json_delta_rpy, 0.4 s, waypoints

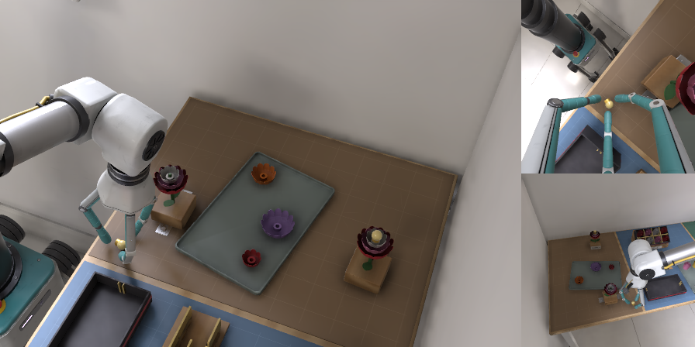R 447 2 817, -19 -3 -98, 95 24 -19, 31, tips 0 -22 200, 19 11 200, -19 11 199. Camera 923 -502 1787, -26 59 -76, 90 44 3

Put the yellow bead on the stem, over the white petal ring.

{"arm": {"position": {"x": 0.5, "y": 0.0, "z": 3.4}, "rotation": {"roll": -7.7, "pitch": 28.0, "yaw": -17.2}, "thumb": {"thumb_x": 0.0, "thumb_y": -0.2, "thumb_z": 0.1}, "index": {"index_x": 0.3, "index_y": 0.3, "index_z": 0.1}, "middle": {"middle_x": -0.6, "middle_y": 0.7, "middle_z": -0.1}}}
